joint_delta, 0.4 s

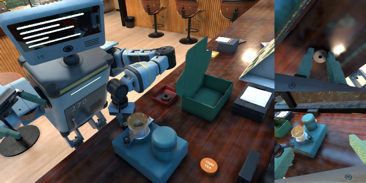R joints 74 82 14 138 -73 77 34, 344 -283 322, 77 49 -42, 51 -86 -7, 110. L joints 122 20 -91 121 -83 88 40, 352 31 19, 1 0 -100, -87 -49 0, 26. Torso joints 427. Base. Camera 846 -325 650, -58 55 -60, 74 66 -12

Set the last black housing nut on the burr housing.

R501502498500500498500500 L544529551518502504522494 B500500500
